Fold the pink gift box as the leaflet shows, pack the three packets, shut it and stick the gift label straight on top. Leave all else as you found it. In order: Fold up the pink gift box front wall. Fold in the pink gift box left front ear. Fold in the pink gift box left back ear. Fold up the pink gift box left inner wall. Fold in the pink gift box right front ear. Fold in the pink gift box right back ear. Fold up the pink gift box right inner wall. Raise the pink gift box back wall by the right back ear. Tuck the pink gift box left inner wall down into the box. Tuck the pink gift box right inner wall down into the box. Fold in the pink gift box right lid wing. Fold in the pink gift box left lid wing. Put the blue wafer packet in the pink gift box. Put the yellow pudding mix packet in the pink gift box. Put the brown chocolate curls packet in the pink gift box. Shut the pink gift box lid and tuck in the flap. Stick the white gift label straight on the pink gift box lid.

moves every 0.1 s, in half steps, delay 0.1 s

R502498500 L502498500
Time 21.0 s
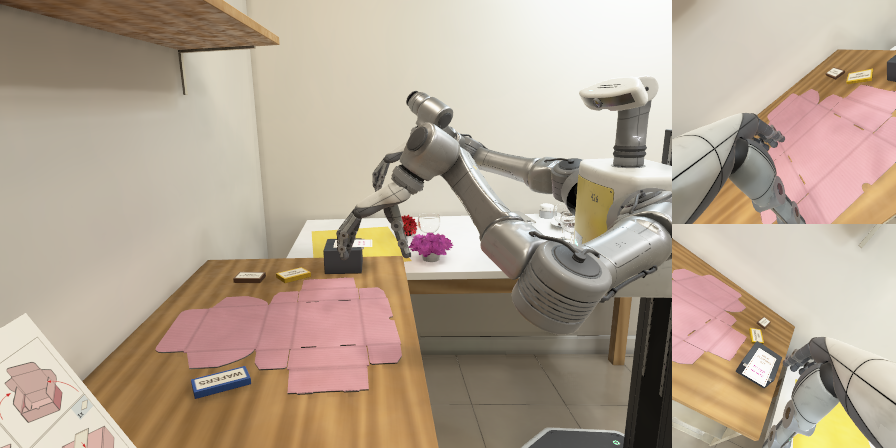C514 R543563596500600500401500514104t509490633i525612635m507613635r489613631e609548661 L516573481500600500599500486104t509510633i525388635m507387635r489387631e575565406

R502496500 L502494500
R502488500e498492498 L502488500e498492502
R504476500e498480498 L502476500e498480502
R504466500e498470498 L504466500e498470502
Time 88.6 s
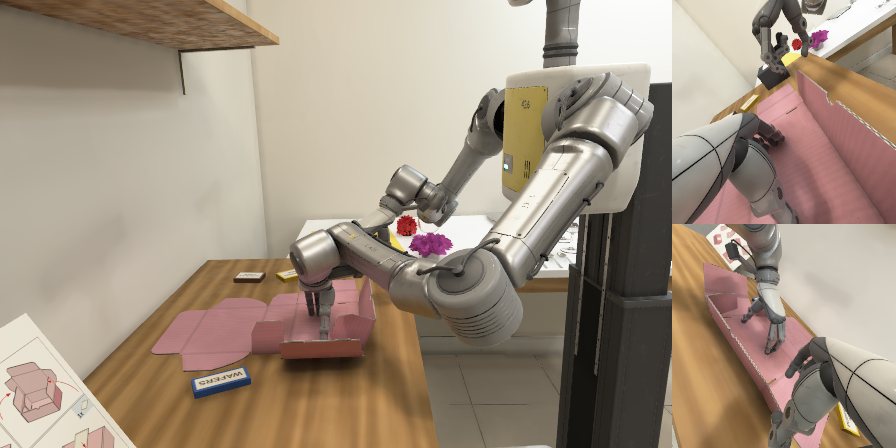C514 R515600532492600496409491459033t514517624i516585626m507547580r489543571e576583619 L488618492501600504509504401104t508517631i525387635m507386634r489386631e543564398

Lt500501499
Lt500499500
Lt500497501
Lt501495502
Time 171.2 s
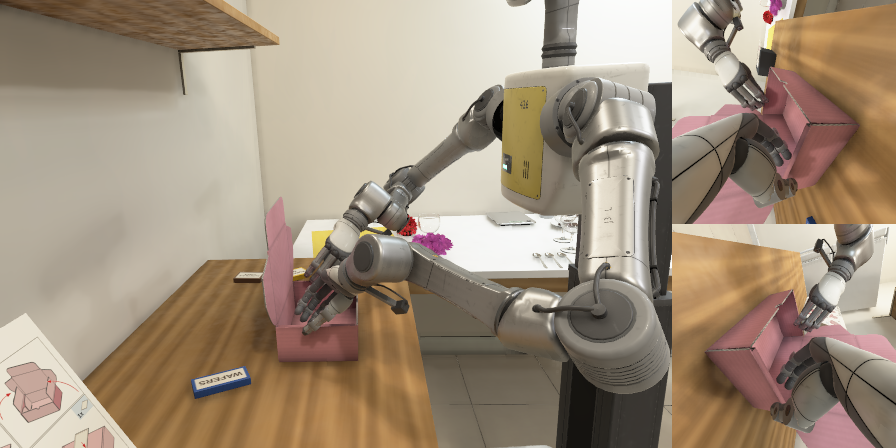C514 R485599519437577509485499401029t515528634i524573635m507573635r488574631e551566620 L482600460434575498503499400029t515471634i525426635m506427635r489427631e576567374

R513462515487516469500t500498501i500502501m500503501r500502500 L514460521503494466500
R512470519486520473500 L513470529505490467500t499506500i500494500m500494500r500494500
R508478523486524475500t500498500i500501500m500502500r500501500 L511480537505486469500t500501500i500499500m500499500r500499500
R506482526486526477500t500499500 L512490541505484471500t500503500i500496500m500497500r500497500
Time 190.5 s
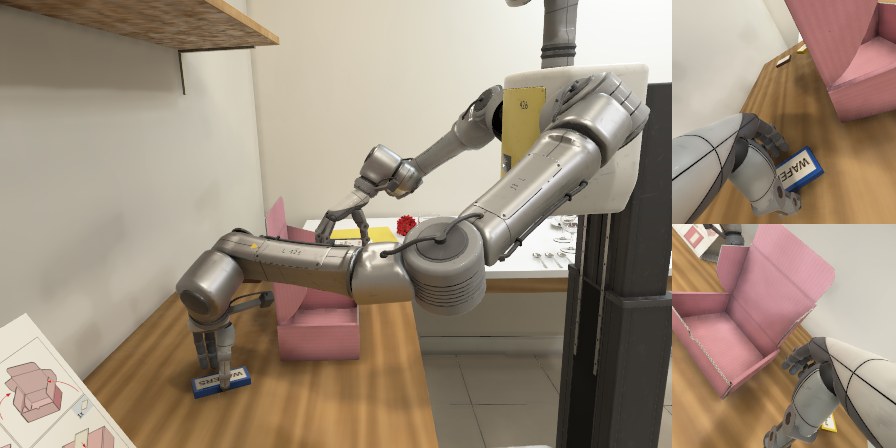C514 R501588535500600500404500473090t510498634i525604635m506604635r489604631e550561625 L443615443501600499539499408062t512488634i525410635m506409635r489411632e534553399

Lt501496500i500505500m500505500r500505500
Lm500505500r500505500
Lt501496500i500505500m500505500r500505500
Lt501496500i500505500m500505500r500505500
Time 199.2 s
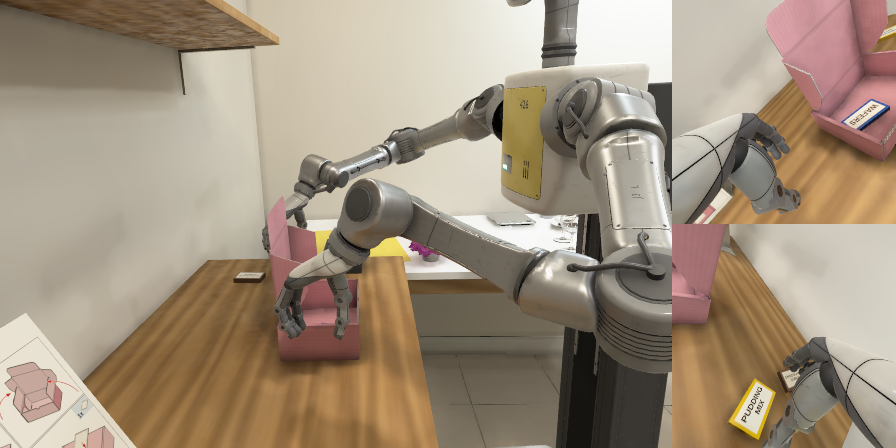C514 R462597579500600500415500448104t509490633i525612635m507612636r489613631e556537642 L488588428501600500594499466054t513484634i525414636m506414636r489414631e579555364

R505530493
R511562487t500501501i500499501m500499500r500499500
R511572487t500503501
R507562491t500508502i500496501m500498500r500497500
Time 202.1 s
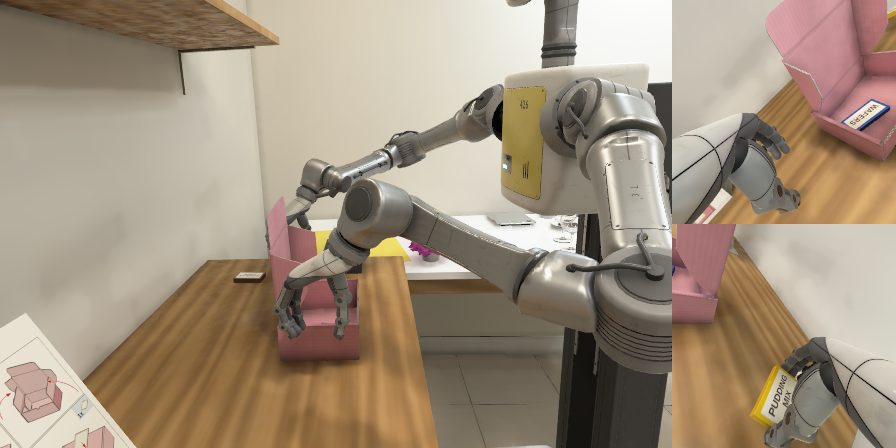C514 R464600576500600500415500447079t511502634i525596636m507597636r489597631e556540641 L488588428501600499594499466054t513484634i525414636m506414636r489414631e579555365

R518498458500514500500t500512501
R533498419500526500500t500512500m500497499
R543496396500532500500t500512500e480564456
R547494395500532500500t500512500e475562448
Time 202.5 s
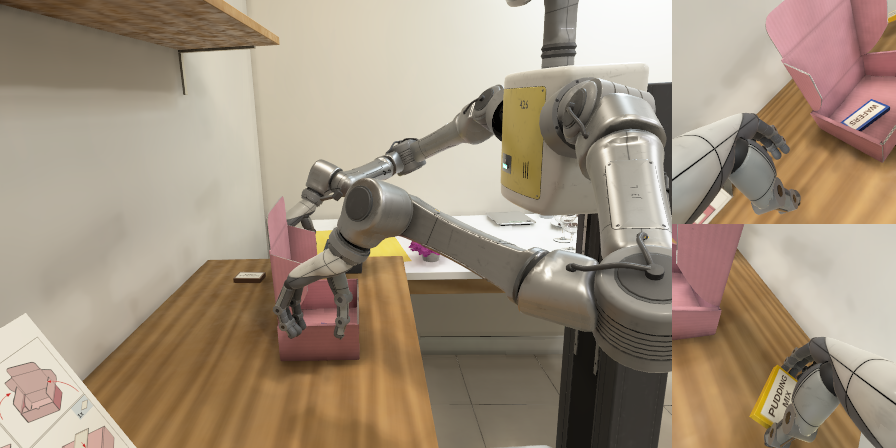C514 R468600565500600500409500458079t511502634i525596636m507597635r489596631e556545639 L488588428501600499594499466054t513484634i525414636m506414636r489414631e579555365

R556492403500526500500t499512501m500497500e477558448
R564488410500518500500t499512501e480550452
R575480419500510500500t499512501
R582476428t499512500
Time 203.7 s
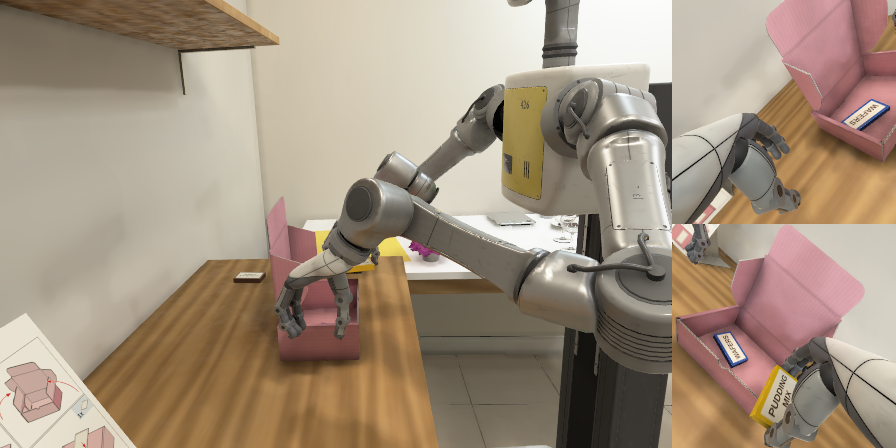C514 R505591512500600499401500488079t511502634i525596636m507597635r489596631e542573601 L488588428501600499594499466054t513484634i525414636m506414636r489414631e579555365

R423532449500522500500t499511500
R429554468500516500500t499511500
R455580486t499511501
R479594494498502502500t499512501e520520500
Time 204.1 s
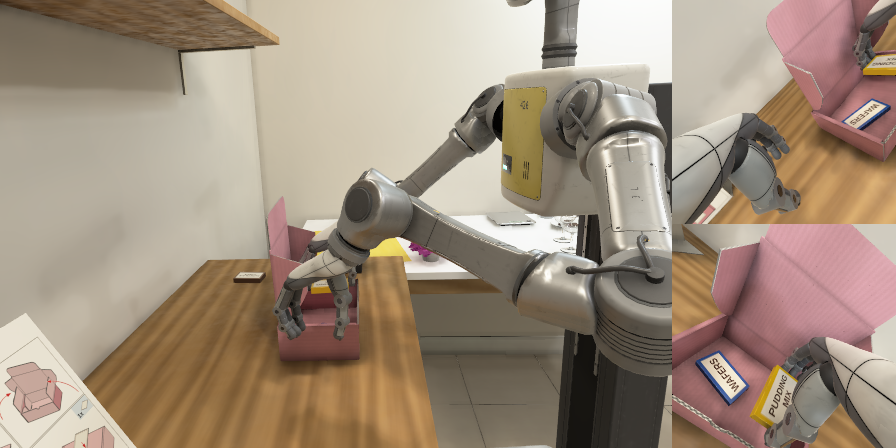C514 R490599502501600501400501504079t511502634i525596636m507597635r489596631e536574584 L488588428501600499594499466054t513484634i525414636m506414636r489414631e579555365

R494586499t498512501e523518508 L502498502
R498566504t499509500i500495500m500498500
R502536504t500503500i500498500m500499500r500499500
R502512504t500499500i500501500m500501500r500501500
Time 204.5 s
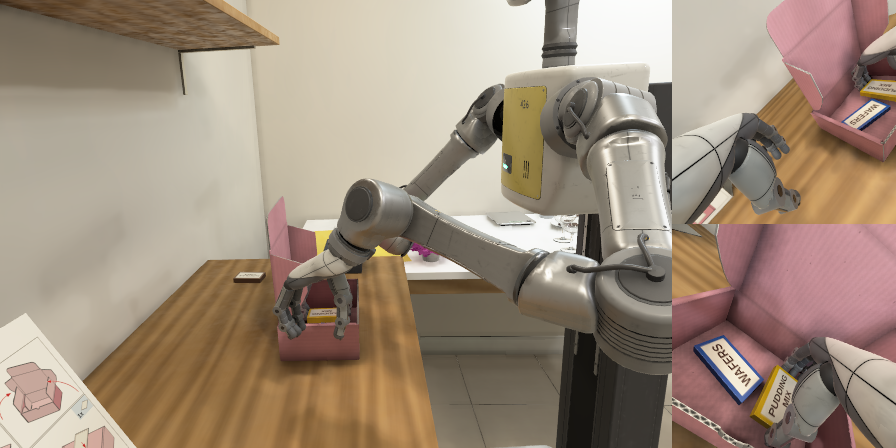C514 R488616501500600500400500504079t511501634i525596636m507597635r489596631e540578584 L488588428501600499594499466054t513484634i525414636m506414636r489414631e579555365

hold
Rt500499500i500501500m500501500r500501500
Ri500501500m500501500r500501500
Rt500498500i500503500m500503500r500503500
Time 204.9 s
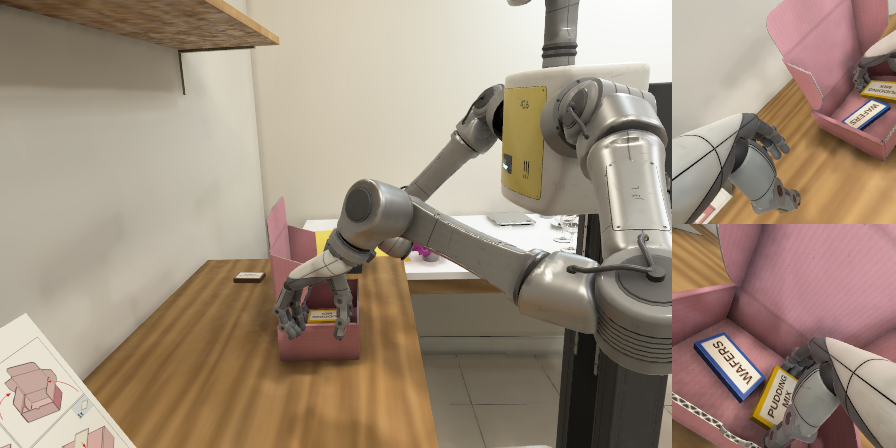C514 R488617501500600500400500504083t510499634i525598636m507598635r489598631e541578584 L488588428501600500594499466054t513484634i525414636m506414636r489414631e579555365

Rt499496500i500504500m500504500r500504500
hold
Rt500499500i500504500m500504500r500505500
Rt500502500
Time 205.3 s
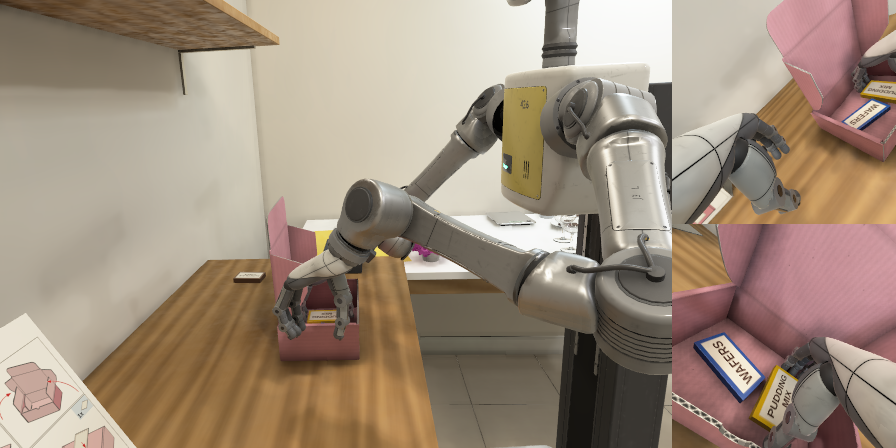C514 R488616501500600500400500504091t510495634i525602636m507602635r489602631e541578584 L488588428501600500594499466054t513484634i525414636m506414636r489414631e579555365

hold
hold
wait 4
R505450506
R509406507t500499500i500502500m500502500r500502500e472474499
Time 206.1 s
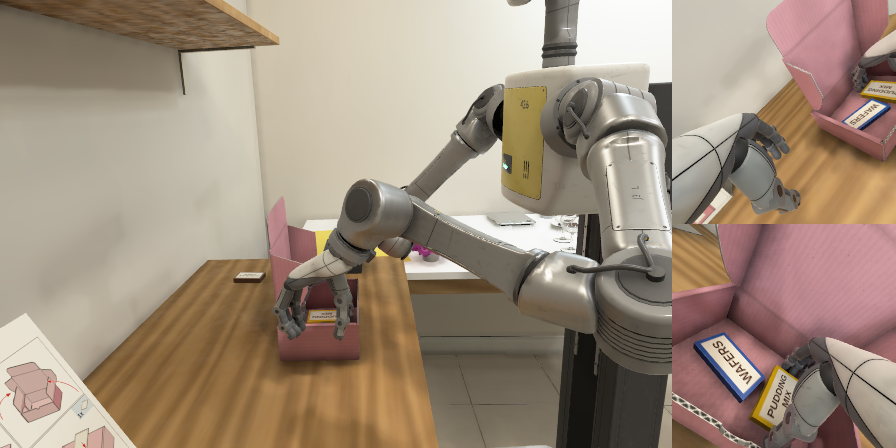C514 R488616501500600500400500504091t510497634i525604636m507604635r489605631e541578584 L488588428501600500594499466054t513484634i525414636m506414636r489414631e579555365

R521388508e468470497
R535398509502496500500t500499500e474476498
R562426521502490500500t500497500i500502500m500503500r500503500e495490514
R584458537502482500500t500498500i500501500m500502500r500502500e516500541
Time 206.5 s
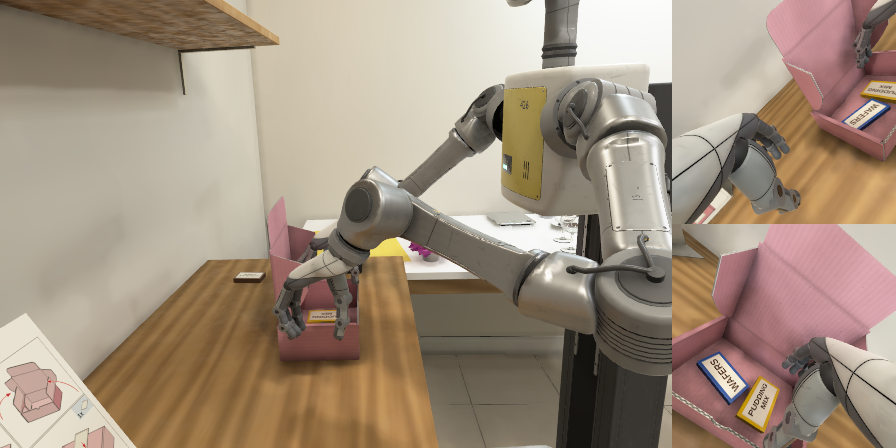C514 R493594502499600499400499502094t510496634i525607636m507606635r489607631e536574584 L488588428501600500594499466054t513484634i525414636m506414636r489414631e579555365

R578478565500476500500t499497500i500503500m500503500r500503500e531498582
R550486592500472498500e540482615
R507494602500478498500e541468621
R469500601502488498500
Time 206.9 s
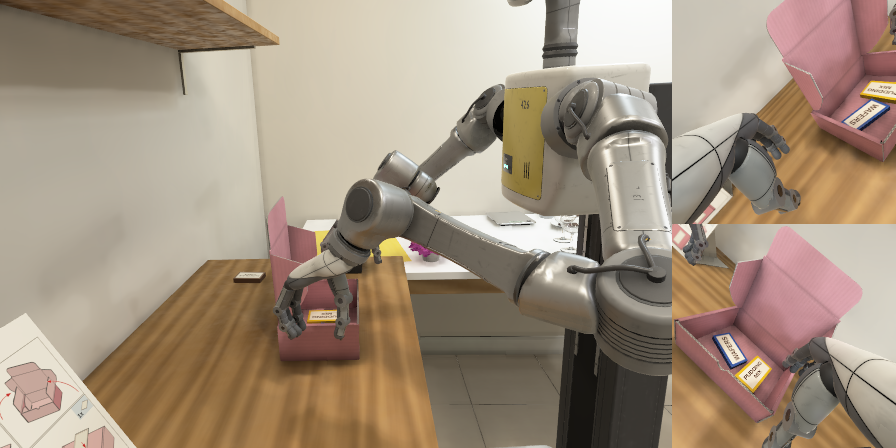C514 R506590517499600499401499484101t509492634i525610635m507609635r489610631e542573600 L488588428501600500594499466054t513484634i525414636m506414636r489414631e579555365

R440504590502498498500
R423506579500506500500
R416508576500510502500
R416508574500510502500
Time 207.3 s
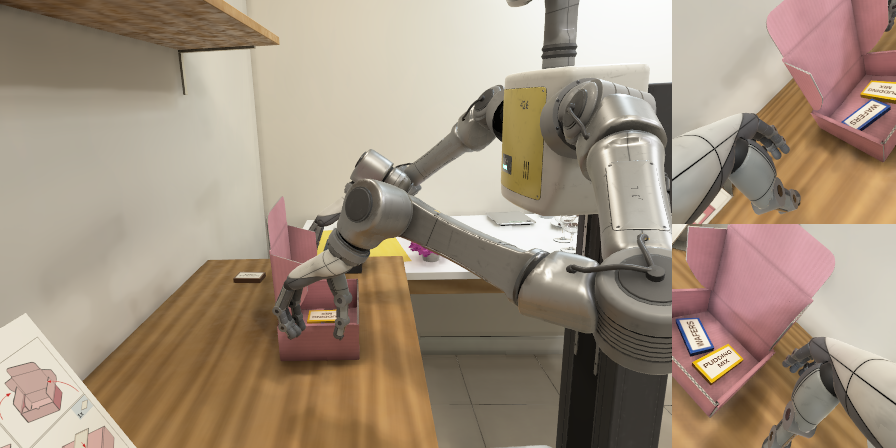C514 R494591533500600500401500483101t509492634i525610636m507609635r489610631e548565619 L488588428501600500594499466054t513484634i525414636m506414636r489414631e579555365

R416508572500512500500e501468528
R414508572500512502500
R412508570500514502500
R410506566500514502500
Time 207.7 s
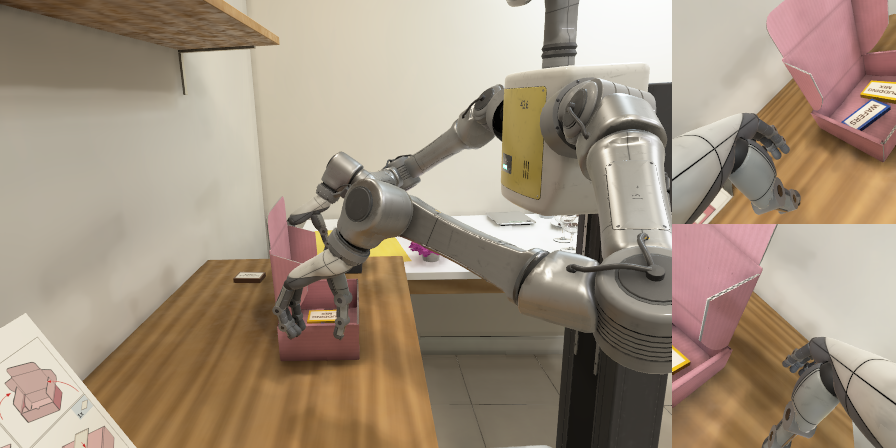C514 R474593550501600500400501492101t509493634i525610636m507609635r489610631e549558625 L488588428501600499594499466054t513484634i525414636m506414636r489414631e579555365

R409506564500514502500
R411506564500514502500
R411506564500514502500
R409508564500516502500e468484479
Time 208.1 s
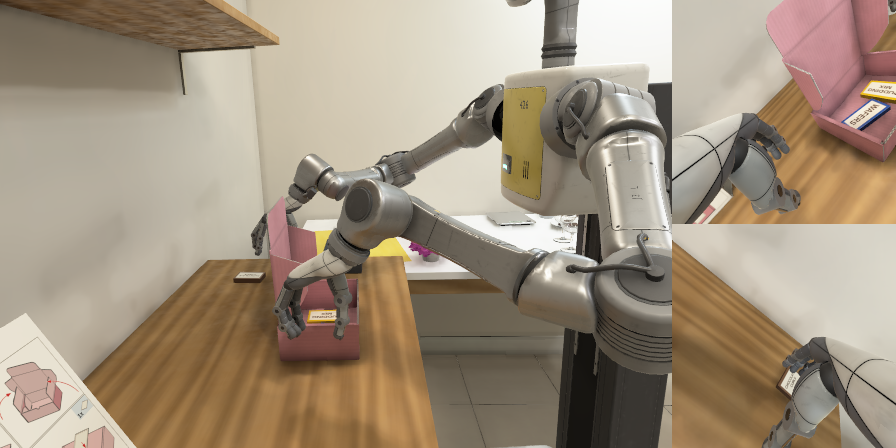C514 R454595564501600500400501502101t509493634i525610636m507609635r489610631e545555624 L488588428501600499594499466054t513484634i525414636m506414636r489414631e579555365

R409508562500516504500e464482475
R415506558500514504500
R440504544502510502500
R466500525502506502500
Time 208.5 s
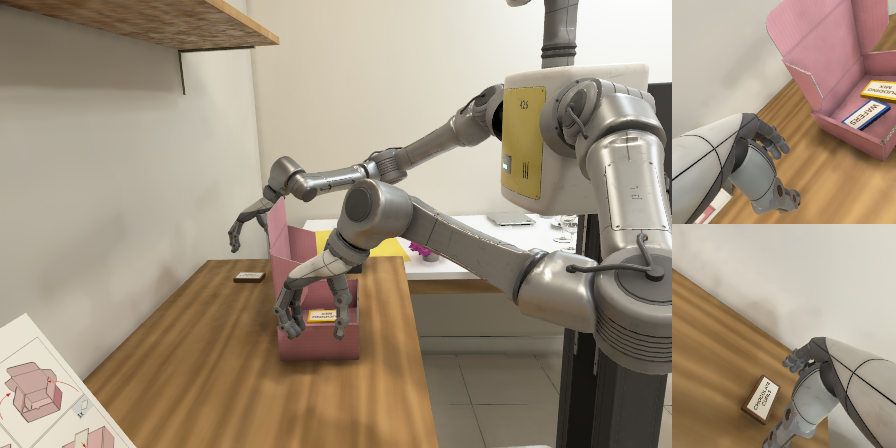C514 R437597575501600499401501511101t509493634i525610636m507609635r489610631e538551620 L488588428501600499594499466054t513484634i525414636m506414636r489414631e579555365

R487500509
R498498502
hold
hold
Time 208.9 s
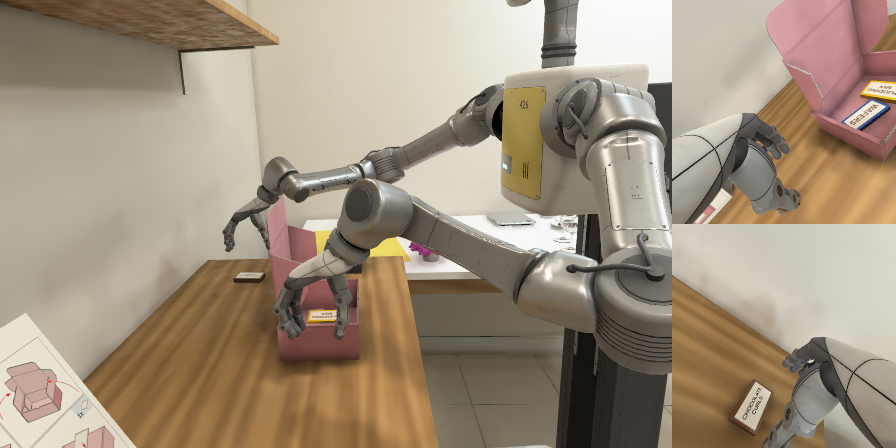C514 R432597579500600500401500514101t509493634i525610636m507609635r489610631e536550618 L488588428501600499594499466054t513484634i525414636m506414636r489414631e579555365

hold
hold
hold
R502498498
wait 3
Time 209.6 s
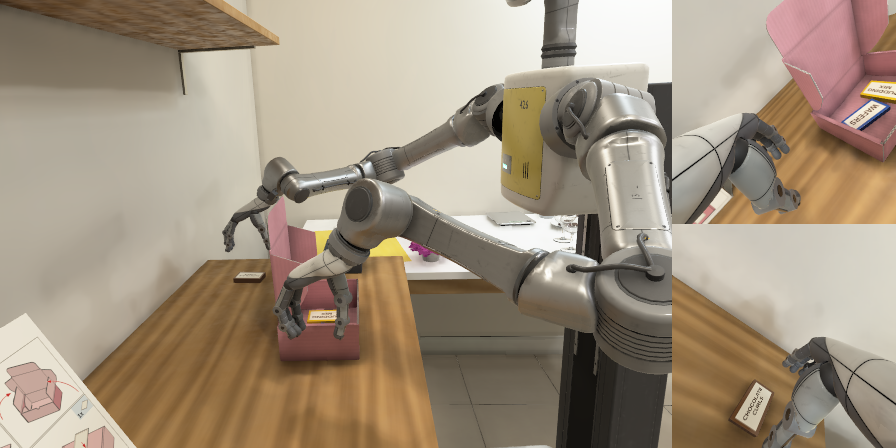C514 R432597578500600500401500514101t509493634i525610636m507609635r489610631e536550618 L488588428501600499594499466054t513484634i525414636m506414636r489414631e579555365

R501532492500502500500
R498564482t500501500i500498500m500499500r500499500
R498572482500502500500t500504501
R499560488t500508502i500496501m500498500r500497500
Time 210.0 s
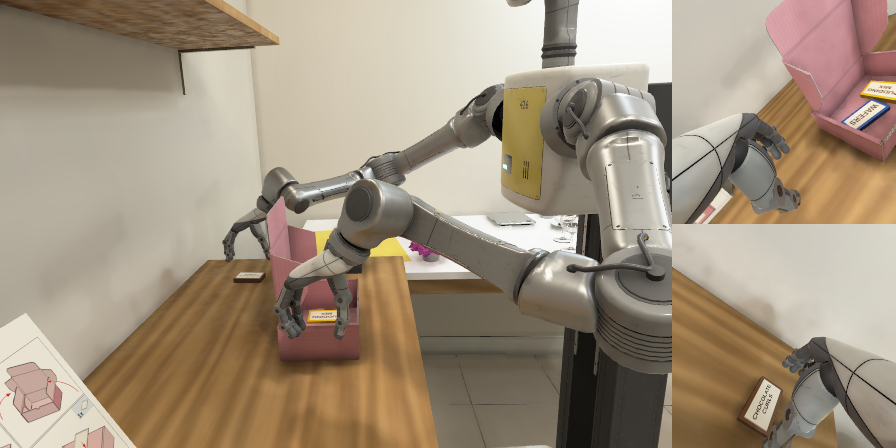C514 R431606576500600500401500515100t509493634i525609636m507609635r489610631e536554615 L488588428501600499594499466054t513484634i525414636m506414636r489414631e579555365

R501552494t500502500i500498500m500497500r500497500
R504542498t500501500i500499500m500499500r500495500
R504526502t499503500i500498500m500499500r500496500
R502514500t500498499i500500499m500497500
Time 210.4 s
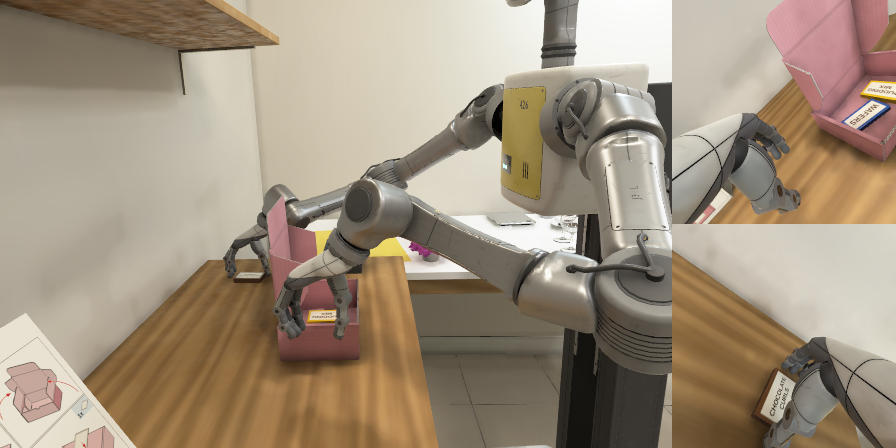C514 R431616575500600500401500515093t510497635i525606636m507607635r489605631e537559610 L488588428501600499594499466054t513484634i525414636m506414636r489414631e579555365

Rt500501499i500497500m500495500r500496500
Rt500500499i500497500m500495500r500495500
Rt500503500i500495500m500495500r500495500
Rt501504500m500495500r500495500
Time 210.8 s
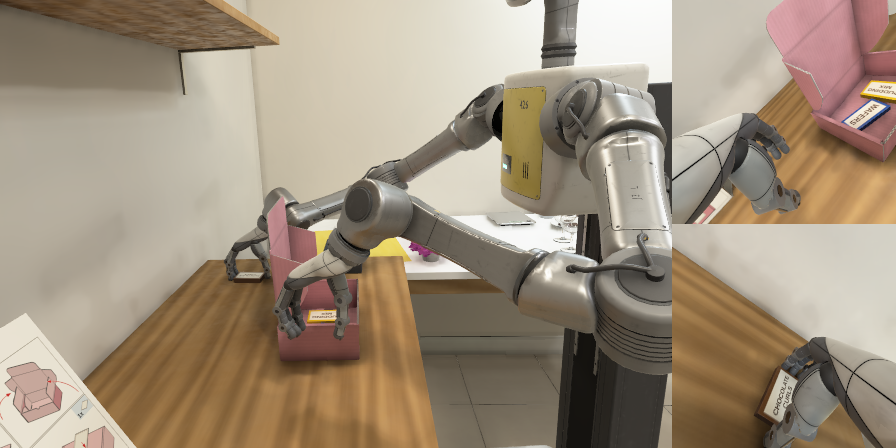C514 R431618575500600500401500515088t510499634i525603636m507602635r489600631e537560610 L488588428501600499594499466054t513484634i525414636m506414636r489414631e579555365

Rt501504500i500497500m500495500r500495500
Rt501504500i500496500m500495500r500495500
Rt501504500i500496500m500495500r500495500
Rt500499500i500496500m500495500r500500501
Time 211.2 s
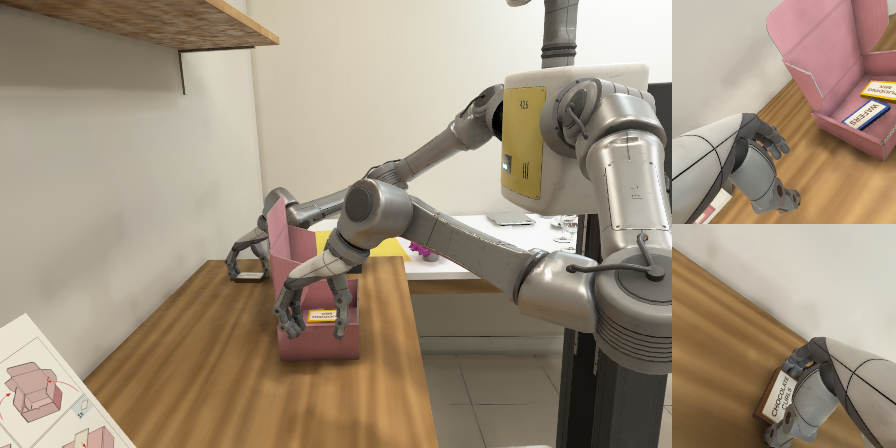C514 R431617575500600500401500515079t511502634i525598636m507596635r489595631e537560610 L488588428501600499594499466054t513484634i525414636m506414636r489414631e579555365

Ri500496500m500501500r500501500
R502494502i500496500m500501500
R502478502i500496500
R502456502t500505501i500499500m500498500
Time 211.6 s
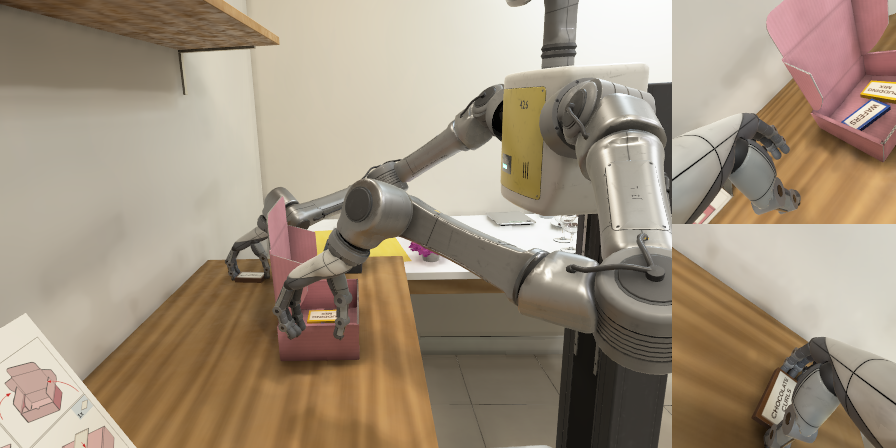C514 R431617575500600500401500515079t510500634i525594636m507596635r489596631e537560610 L488588428501600499594499466054t513484634i525414636m506414636r489414631e579555365

R502430500t500510501i500498500m500496500r500499500e489468517
R502418500t501514501i499495500m500495500r500498500e485462517
R502434500t500512500e489470511
R502462502t500511500i499493500r500498500
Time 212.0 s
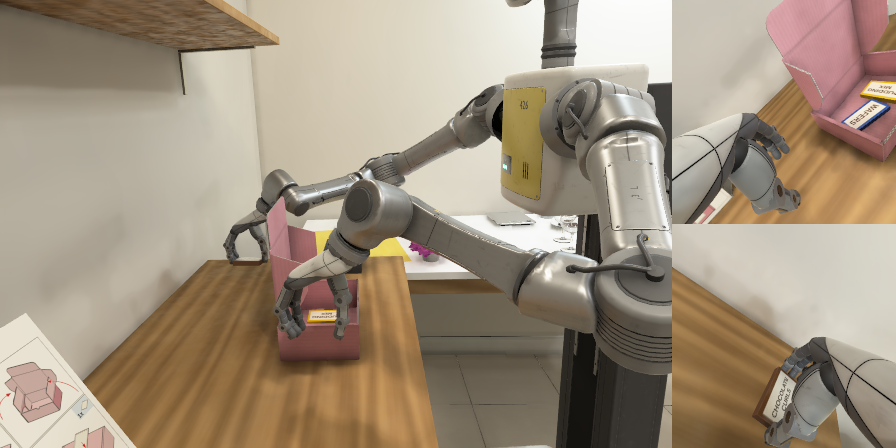C514 R431603575500600500401500516076t511503634i525595635m507595636r489595631e536555614 L488588428501600499594499466054t513484634i525414636m506414636r489414631e579555365

R502482500t500510500
Rt500510500r500498500
Rt500511500
Rt500511500
R510498497t500511500i500494500
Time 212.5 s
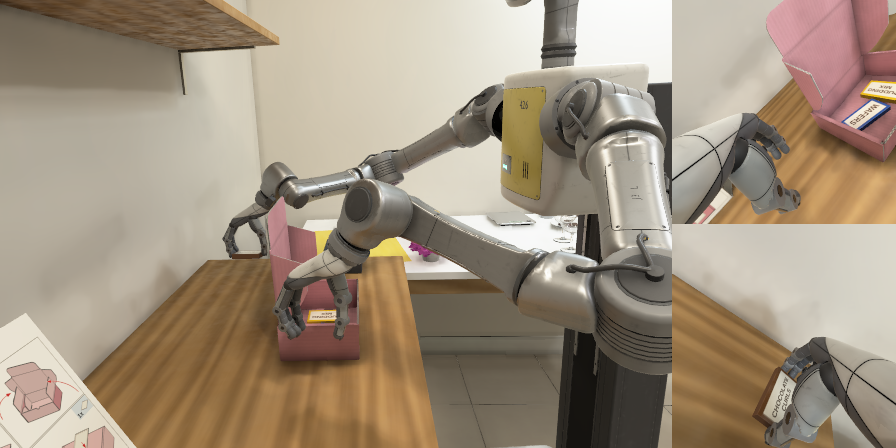C514 R431600575500600500401500515076t511503634i525594635m507595636r489594631e535552615 L488588428501600499594499466054t513484634i525414636m506414636r489414631e579555365

R540496478500494500500t500511500
R573492459500488500500t499511500
R592490450500484500500t499511501
R595492445500484500500t499511501
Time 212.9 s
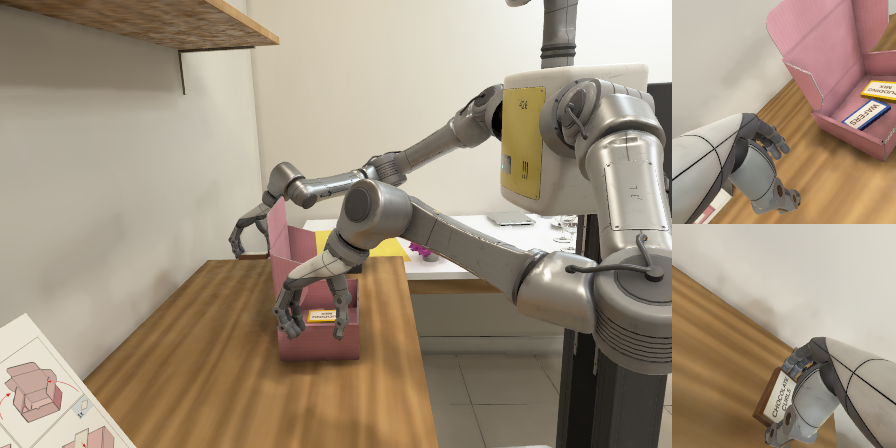C514 R439599570500600500401500511076t511503634i525594635m507595636r489594631e539554618 L488588428501600500594499466054t513484634i525414636m506414636r489414631e579555365

R593492445500484500500t499511501e530510523
R593494445498484498500t499511500
R593492443498482498500t499511500
R591490444500484498500t499511500
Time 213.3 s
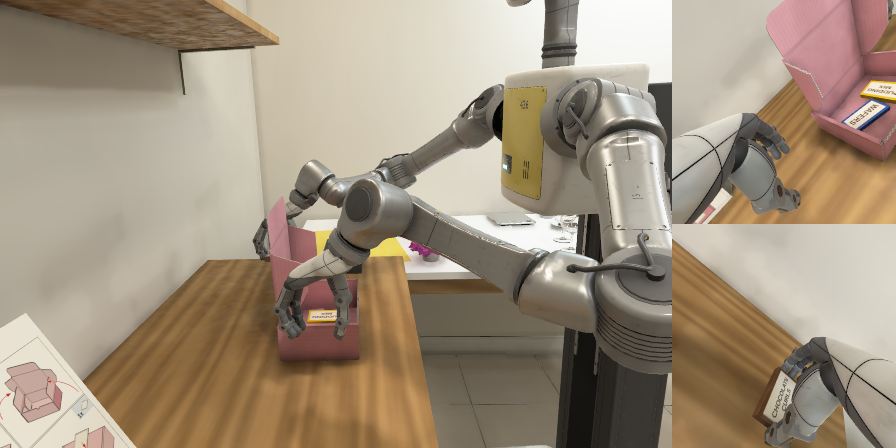C514 R458598559499600500400499500076t511503634i525594635m507594636r489594631e546557623 L488588428501600499594499466054t513484634i525414636m506414636r489414631e579555365

R591490442500486498500t499511500
R591488440500486498500t499511500
R589486436500488498500t499511500e499514488
R584482434500490498500t499511500
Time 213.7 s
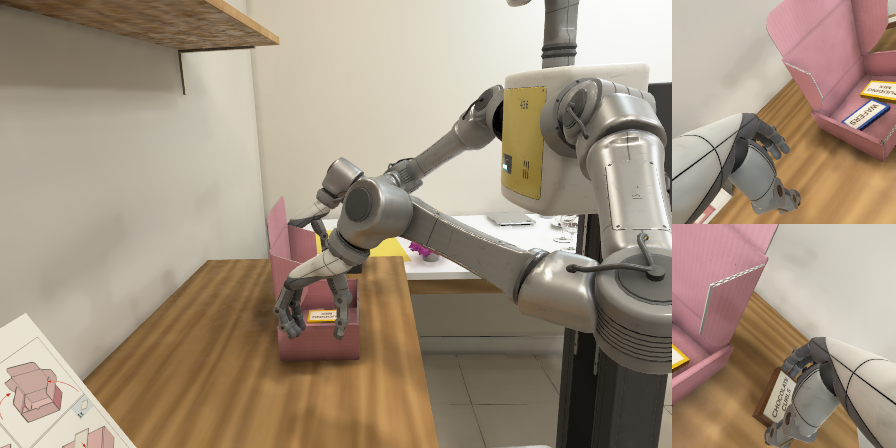C514 R478596547499600500401499489076t511503634i525594635m507594636r489594631e550562624 L488588428501600499594499466054t513484634i525414636m506414636r489414631e579555365

R582482434500490498500t499511500
R584482432500490498500t499511500
R584482430500492498500t499511500m500496499
R578482429500494498500t499511501
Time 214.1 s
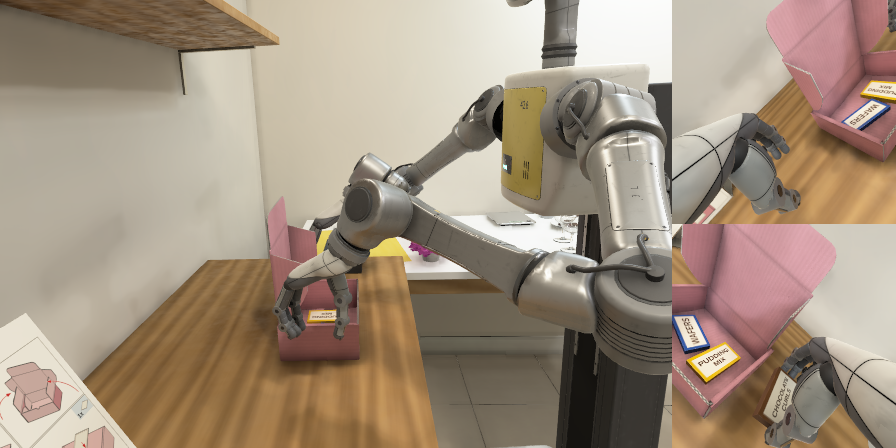C514 R495593533499600500402499482076t511503634i525594635m507594636r489594631e549566619 L488588428501600499594499466054t513484634i525414636m506414636r489414631e579555365

R553488417500502498500t499511501e462528417
R520496408500514500500t499511501e452528392
R478502410500524500500t499511500e451520384
R445510423500528498500t499511500e458510395
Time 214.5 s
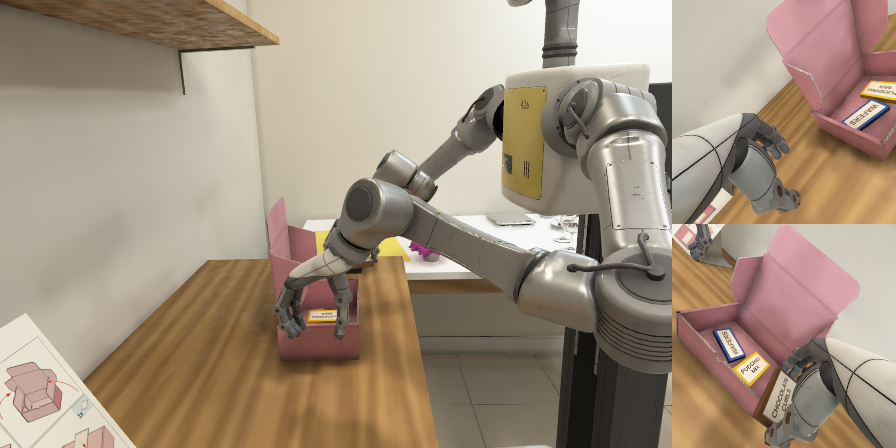C514 R506590516499600500401499484076t511502634i525594635m507594635r489594631e542573602 L488588428501600499594499466054t513484634i525414636m506414636r489414631e579555365

R427524444500526498500t499511500e469500422
R425540465500520500500t499511500
R446564481498510502500t499511500
R471582491498504502500t499511501
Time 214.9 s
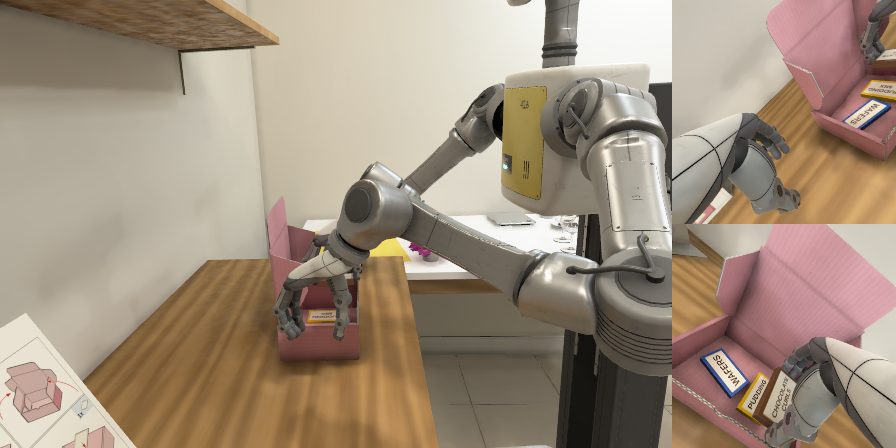C514 R492596502501600501400501503076t511502634i525594635m507594635r489594631e536574584 L488588428501600499594499466054t513484634i525414636m506414636r489414631e579555365

R492578499t499511501e520520504
R498560502t499508500i499496500m500497500e517514509
R500534504t500503500i500499500m500499500e511508507
R502512504498500502500t500500499i500501500m500501500r500501500
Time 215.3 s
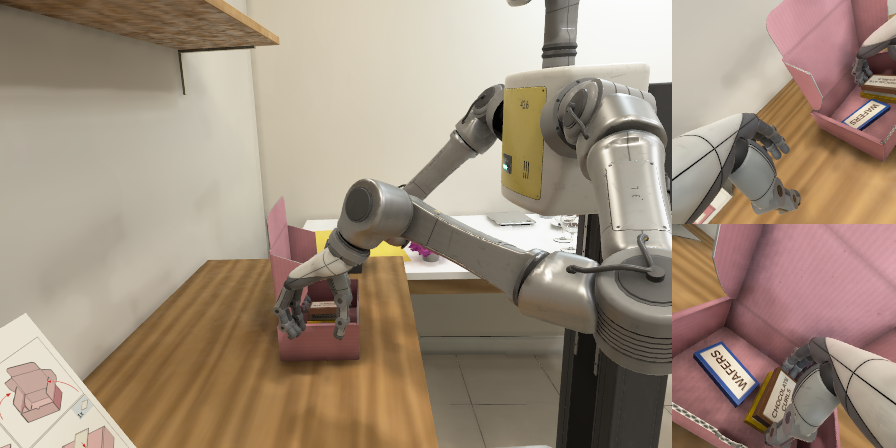C514 R488611501501600500400501504076t511502634i525594635m507594635r489593631e539578583 L488588428501600499594499466054t513484634i525414636m506414636r489414631e579555365

Rt500499500
Ri500501500m500501500r500501500
Rt500499500i500501500m500501500r500501500
Rt500498500i500503500m500503500r500503500
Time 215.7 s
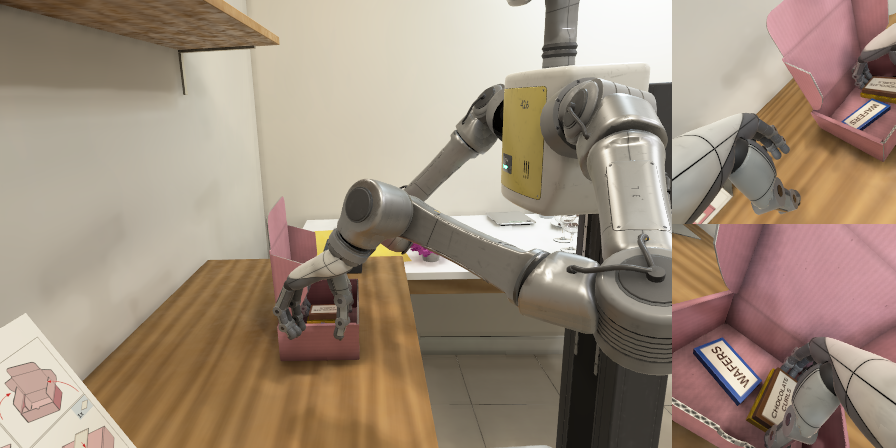C514 R488613501500600500400500504079t510500633i525595635m507595635r489595631e540578584 L488588428501600500594499466054t513484634i525414636m506414636r489414631e579555365

Rt499496500i500504500m500505500r500504500
Rt500497500i500505500m500505500r500505500
Rt500500501i500504500m500504500r500506500
Rt500503500r500504500
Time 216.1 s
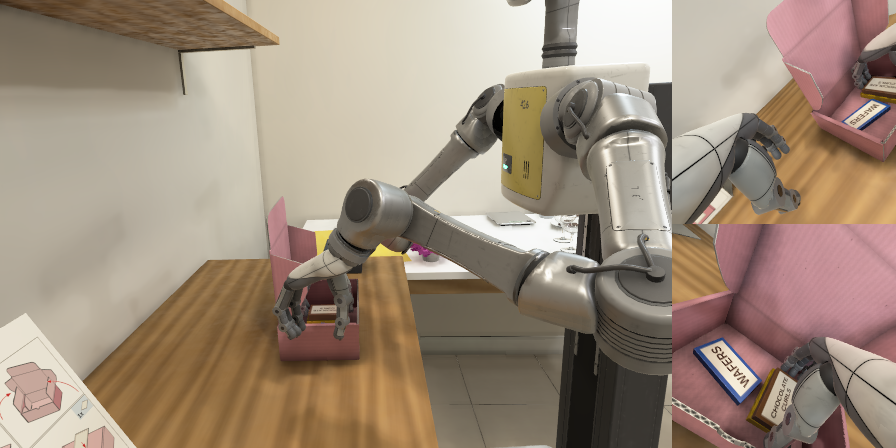C514 R488613501500600500400500504087t510497633i525599635m507600635r489599631e540578584 L488588428501600500594499466054t513484634i525414636m506414636r489414631e579555365

hold
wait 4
R500498504
hold
R502498502
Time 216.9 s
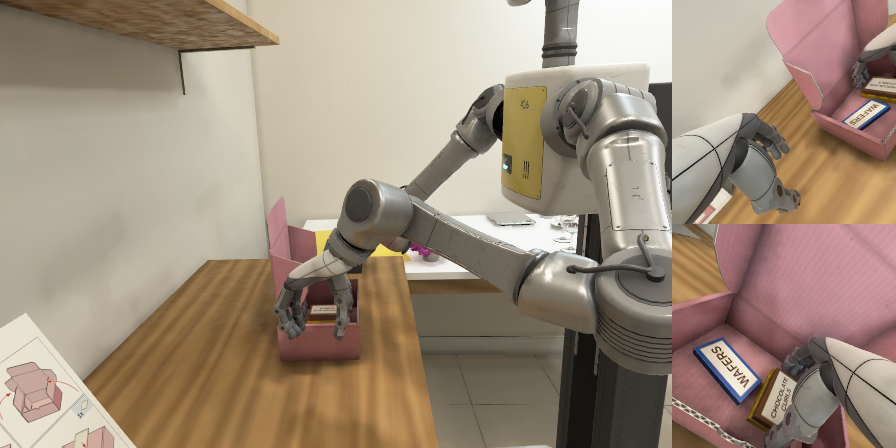C514 R488613501500600500400500504086t510500634i525602635m507602635r489603631e540578584 L488588428501600500594499466054t513484634i525414636m506414636r489414631e579555365

hold
R502492502
R504462504
R507432505
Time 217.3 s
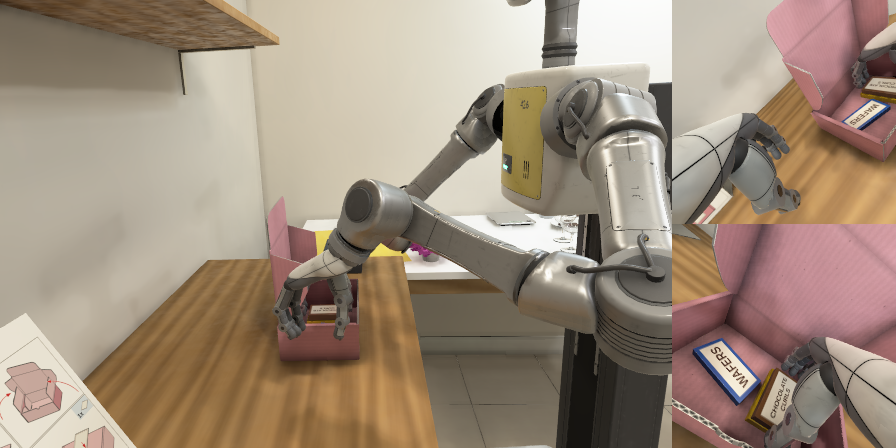C514 R488612501500600500400500504086t510500634i525602635m507602635r489603631e540578584 L488588428501600500594499466054t513484634i525414636m506414636r489414631e579555365

R509416505e473474494
R509418505e469472493
R507440505
R504466504
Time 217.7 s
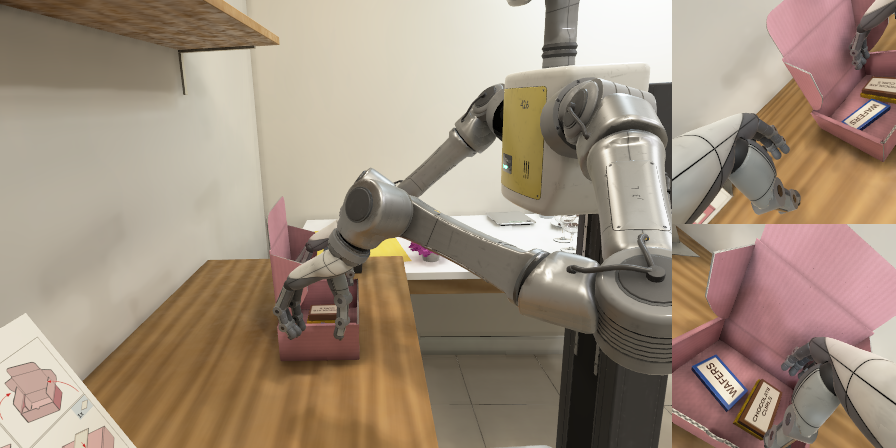C514 R490595502500600499400500504086t510500634i525602635m507602635r489603631e536574583 L488588428501600500594499466054t513484634i525414636m506414636r489414631e579555365

R502484502
R502494502
hold
hold
B497503500
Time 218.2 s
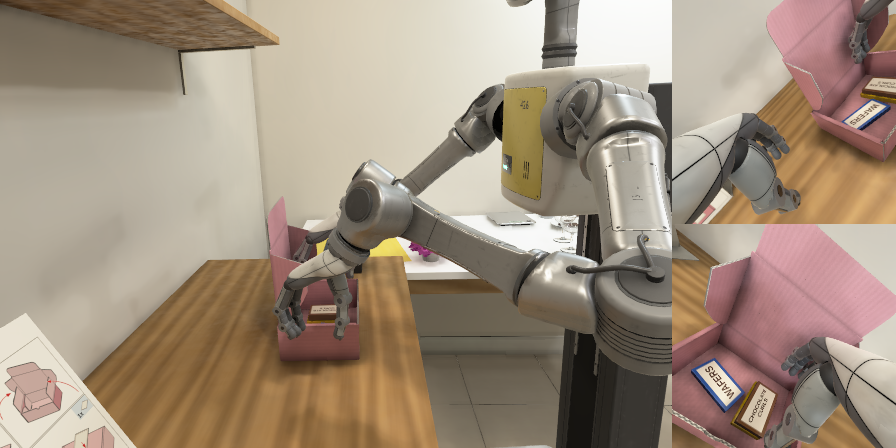C514 R490593502500600500400500504086t510500634i525602635m507602635r489603631e534573583 L488588428501600500594499466054t513484634i525414636m506414636r489414631e579555365

B488512500
B477523500
B468531500
B464534501
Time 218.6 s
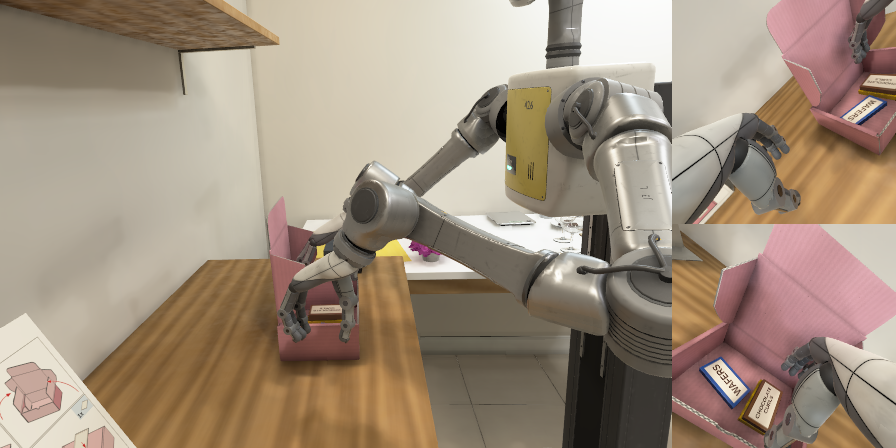C514 R493593499500600499400501504086t510500634i525602635m507602635r489603631e539573578 L492588425501600499594498466054t513484634i525414636m506414636r489414631e584555360

B466532501
B476524500
B488512500
hold
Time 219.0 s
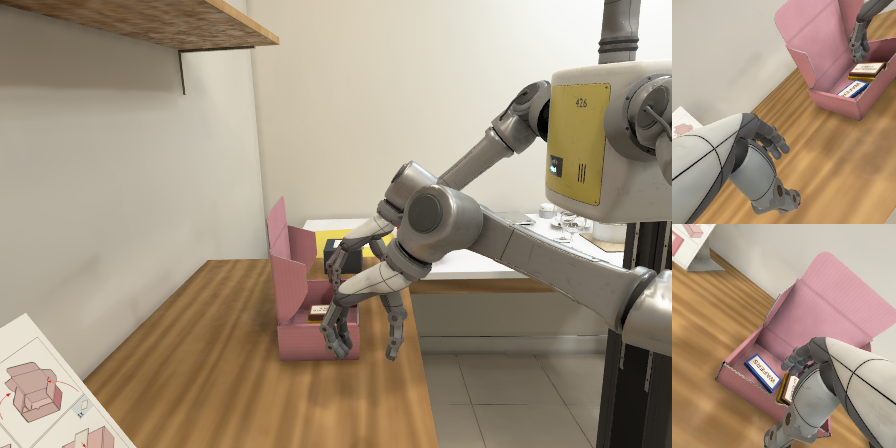C514 R510592483499600500400499504086t510500634i525602635m507602635r489603631e553573565 L508588409500600500594500466054t513485634i525414636m506414636r489414631e598555347

hold
hold
hold
hold
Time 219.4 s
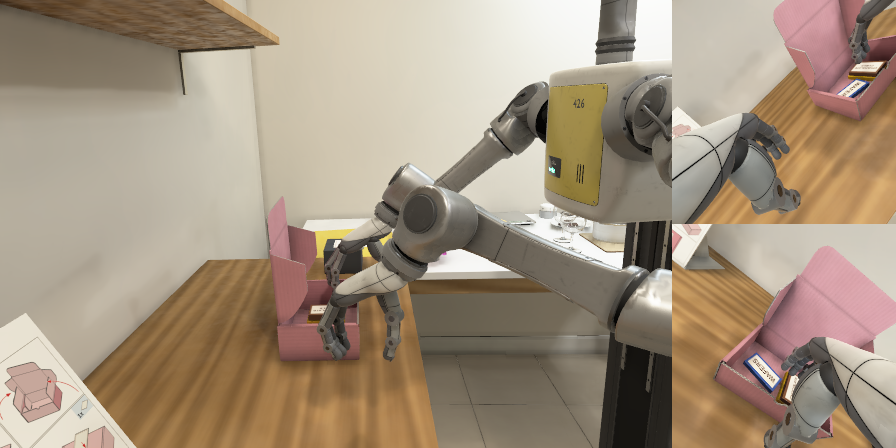C514 R508593485500600499400500504086t510500634i525602635m507602635r489603631e553573565 L506588411501600499594499466054t513484634i525414636m506414636r489414631e598555347

hold
hold
hold
hold
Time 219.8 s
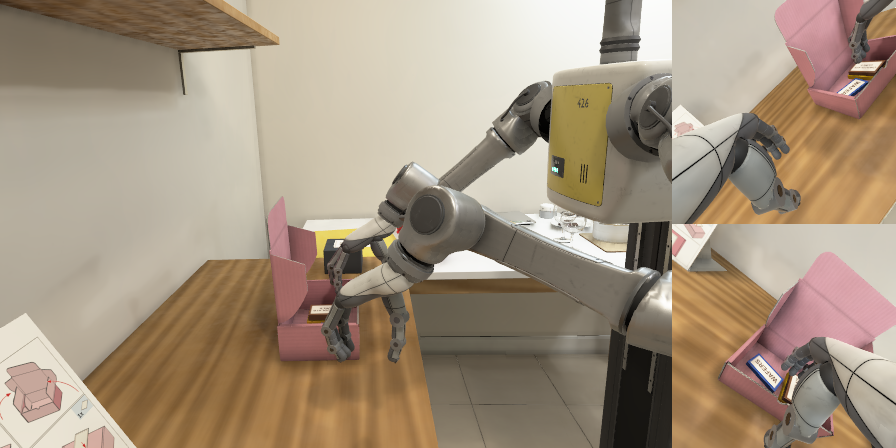C514 R509593483500600500400500504086t510500634i525602635m507602635r489603631e553573564 L508588410501600500594499466054t513484634i525414636m506414636r489414631e598555347

hold
R510488541500502500500 L508482541500498500500
R516480585 L511468581500496500500
R516476609500504500500e528492590 L511462605500496500500
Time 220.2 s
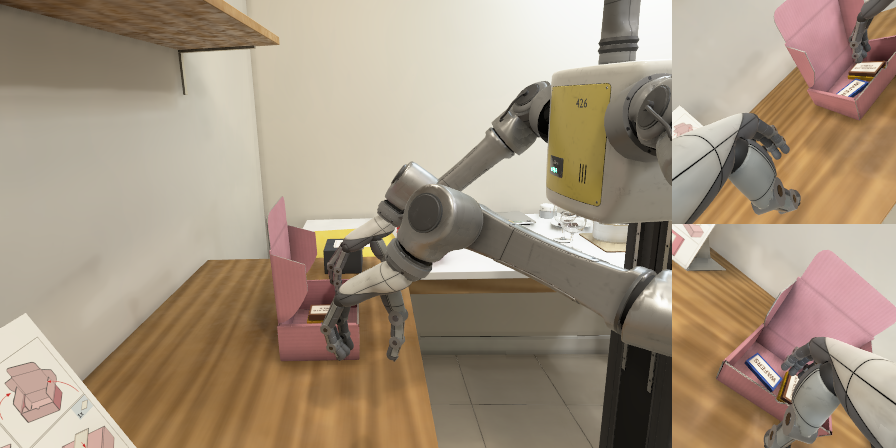C514 R510592486500600500400500505086t510500634i525602635m507602635r489603631e554573567 L508587412501600500594499467054t513485634i525414636m506414636r489414631e596556348

R516476609500504500500e530486588 L511462605500496500500
R511478603e534482585 L513464599500494500500
R503480598502502500500e536478585 L513464595500494500500
R481484596502500500500e533470581 L513462597500496502500
